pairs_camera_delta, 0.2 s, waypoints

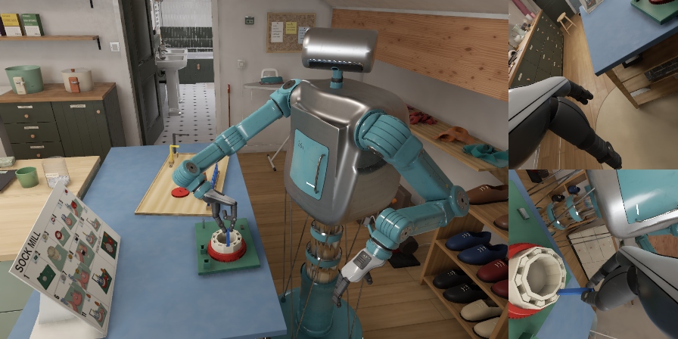R -85 190 1070, 15 99 2, 98 -15 15, 0, tips 15 36 124, 16 56 126, 7 44 63. L 271 331 910, 10 84 53, 88 -32 35, 96, tips 15 12 123, 21 -106 124, 4 -106 125. Base. Camera 794, 1 -89 -45

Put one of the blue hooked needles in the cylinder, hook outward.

R: position x=+0 y=+5 z=+3 thumb thumb_x=+1 thumb_y=+12 thumb_z=-4 index index_x=+2 index_y=-12 index_z=-4 middle middle_x=+0 middle_y=+0 middle_z=+0
